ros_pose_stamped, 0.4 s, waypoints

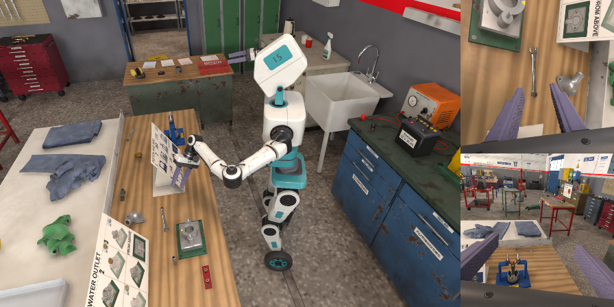R 390 -495 564, 98 9 -19, 7 -100 -6, 128. L 575 352 198, 37 41 -83, 68 49 54, 44. Base. Camera 150 1351 1235, 11 -77 -62, -99 -12 -2
right_pose: {position: {x: 0.3905, y: -0.4947, z: 0.5637}, orientation: {x: -0.771, y: -0.009, z: -0.635, w: 0.048}}
right_gripper: {position: 0.1280}
left_pose: {position: {x: 0.5747, y: 0.3515, z: 0.1979}, orientation: {x: 0.422, y: 0.860, z: 0.276, w: 0.080}}
left_gripper: {position: 0.0440}
base: {forward: 0.0000, left: 0.0000, turn_left: 0.000}

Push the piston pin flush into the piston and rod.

right_pose: {position: {x: 0.3904, y: -0.4950, z: 0.5636}, orientation: {x: -0.771, y: -0.008, z: -0.635, w: 0.048}}
left_pose: {position: {x: 0.5689, y: 0.4415, z: 0.1888}, orientation: {x: 0.261, y: 0.919, z: 0.235, w: 0.178}}
base: {forward: 0.0002, left: 0.0000, turn_left: 0.000}
